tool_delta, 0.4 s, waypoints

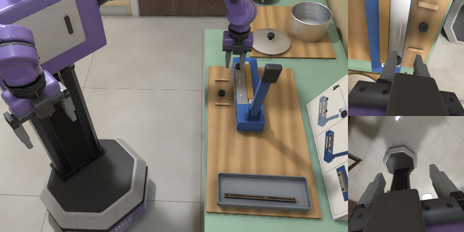R -280 586 449, 0 100 0, -74 0 -67, 94. L 186 841 909, 0 100 0, -100 0 8, 37. Base. Camera 957, -2 78 63, 100 3 0

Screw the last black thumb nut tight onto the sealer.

R499501501500500500500 L543532530500500387501 B500500500
